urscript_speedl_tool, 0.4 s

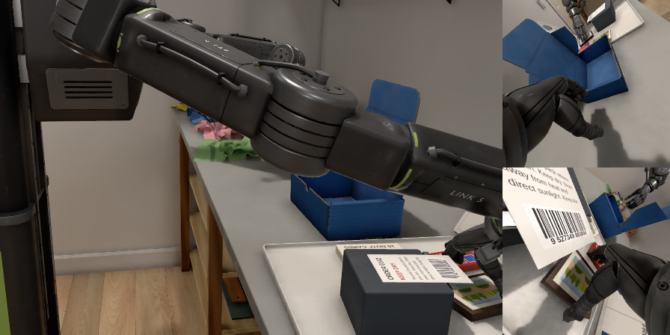R 334 361 653, 25 96 11, -38 0 92, 81, tips 13 -18 99, 18 97 100, 3 97 101, -11 98 98, -24 95 81. L 137 274 1147, 0 100 0, -60 0 80, 61, tips 13 -3 104, 18 -76 105, 3 -76 105, -11 -76 102, -23 -78 91. Base. Camera 390, 1 28 96, 100 -3 0

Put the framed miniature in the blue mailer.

speedl(in_tool([0.004, -0.002, 0.016, 0.00, 0.00, 0.00]), a=5) # right
rq_move(0) # right
set_thumb([0.000, 0.000, 0.000]) # right
set_index([0.000, 0.000, 0.000]) # right
set_middle([0.000, 0.000, 0.000]) # right
set_ring([0.000, 0.000, 0.000]) # right
set_little([0.000, 0.000, 0.000]) # right
speedl(in_tool([0.000, 0.000, 0.000, 0.00, 0.00, 0.00]), a=5) # left
rq_move(64) # left
set_thumb([0.000, 0.000, 0.000]) # left
set_index([0.000, 0.000, 0.000]) # left
set_middle([0.000, 0.000, 0.000]) # left
set_ring([0.000, 0.000, 0.000]) # left
set_little([0.000, 0.000, 0.000]) # left
set_base([0.000, 0.000, 0.000])
